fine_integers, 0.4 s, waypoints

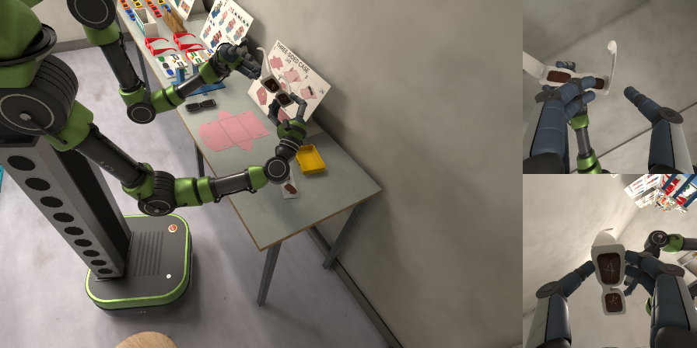R 626 24 382, -5 98 18, -80 7 -60, 38, tips 0 -28 145, 12 27 146, -12 27 146. L 530 83 470, 58 -78 22, -54 -16 83, 40, tips 0 29 146, 12 -28 147, -12 -28 146. Base. Camera 419 -743 949, 13 64 -76, 99 -11 8
62591,2423,38195,-13026,5966,8016,3809,0,-2836,14474,1152,2679,14574,-1151,2687,14574,52959,8255,47019,14157,598,10021,4004,0,2912,14556,1151,-2791,14665,-1151,-2812,14648,0,0,0

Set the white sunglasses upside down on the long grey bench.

62805,1520,37596,-12614,6248,8148,2318,0,558,13054,1151,-283,13359,-1152,-276,13362,53461,7089,46611,14050,88,10465,3998,0,2967,14546,1151,-2755,14658,-1151,-2823,14642,-1,-4,-1
